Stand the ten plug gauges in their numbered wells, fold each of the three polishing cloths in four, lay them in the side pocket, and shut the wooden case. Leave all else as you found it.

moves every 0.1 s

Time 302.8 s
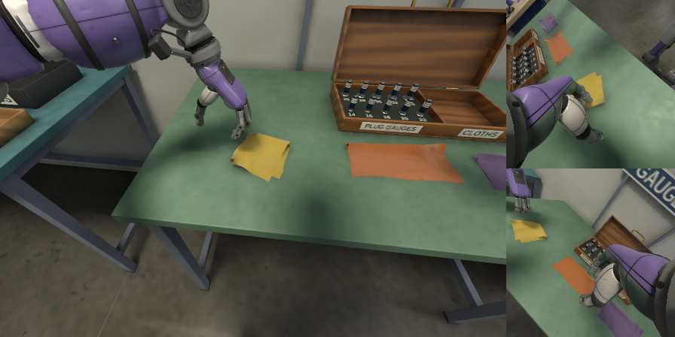C550 R590534301499600500482499598046t515516624i521578625m504578625r488577622e622519216 L477571340467594504406467508066t515493625i521412626m504411626r488411621e415521296 E509549

L507502501501488497500t500498500i500503500m500503500r500504500
L509502501502486496500t500492500i500505500
L510502502502485496500t500501500i500500499m500502500r500502500
L511503502502483496500t500499500i500501500m500501500r500501500
L511503502503483495500t501488498i500508499m500505499
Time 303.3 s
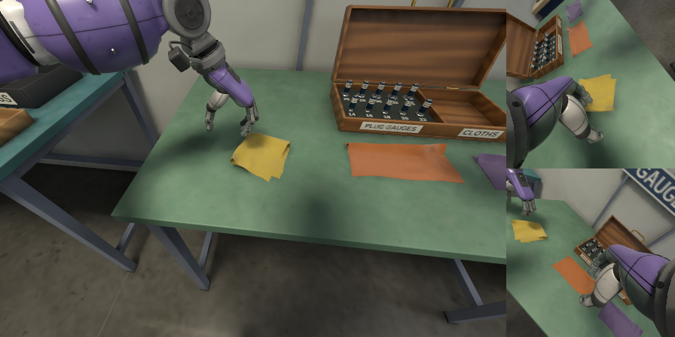C550 R590534301499600500482499598046t515516624i521578625m504578625r488577622e622519216 L482573341473596499406473480061t515491625i521415625m504415625r488414621e413520295 E509549

L511503502503483495500t500501499i500501500m500501500
L510503501502483496500t500503500
L511503501502483496500e499496499
L511503502503483495500
L510503502503483495500
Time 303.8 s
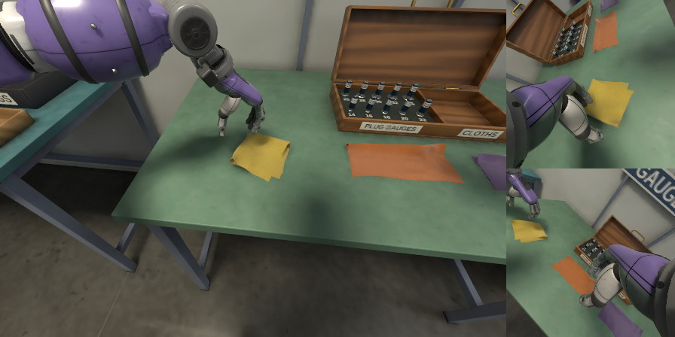C550 R590534301499600500482499598046t515516624i521578625m504578625r488577622e622519216 L488574342481598497413482453060t515491625i521416625m504416625r488415621e412520295 E509549

L510504501502483496500
L511503501502483496500
L511502502503483496500
L511503501503483496500
L511503501502483495500e507498503
